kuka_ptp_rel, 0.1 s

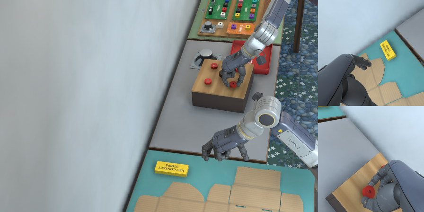R joints 31 92 -98 104 54 -68 74, 505 -60 97, 0 -1 -100, 99 16 0, 10, tips 16 29 124, 15 65 125, 7 44 69, -10 40 61, -21 40 55. L joints 61 56 -44 102 47 -98 8, 501 358 163, 0 0 -100, -100 0 0, 96, tips 15 12 123, 23 -106 124, 6 -106 125, -10 -40 66, -21 -39 60. Torso joints 513. Base. Camera 424 1342 1288, 19 -71 -67, -98 -17 -10

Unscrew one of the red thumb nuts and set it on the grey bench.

R: PTP_REL {A1 2.32, A2 -0.47, A3 0.24, A4 -1.18, A5 5.33, A6 5.52, A7 -12.89}
R: GRIP(0.0)
R: SET_middle({middle_x 0.1, middle_y 0.1, middle_z -1.4})
R: SET_ring({ring_x 0.1, ring_y -0.1, ring_z -1.4})
L: PTP_REL {A1 0.01, A2 -0.07, A3 -0.04, A4 0.03, A5 -0.06, A6 0.04, A7 -0.01}
